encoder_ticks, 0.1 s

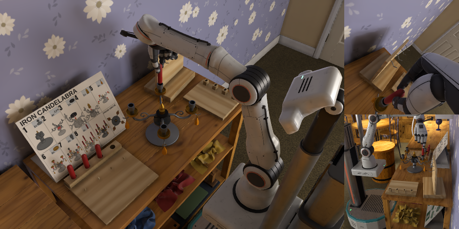R joints -2 15 75 -66 99 49, 652 -96 299, -1 1 -100, 27 -96 -2, 6, tips 21 46 176, 23 83 178, 9 64 89, -15 61 79, -31 59 72. Torso joints 381. Base. Camera -103 727 1154, 44 -53 -72, -76 -65 1
2020,2216,2904,1298,3178,2602,6,21,46,176,23,83,178,9,64,89,-15,61,79,-31,59,72,381,0,0,2048

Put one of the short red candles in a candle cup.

2017,2216,2910,1293,3176,2607,0,23,59,173,25,70,174,9,64,89,-15,61,79,-30,59,73,381,0,0,2048
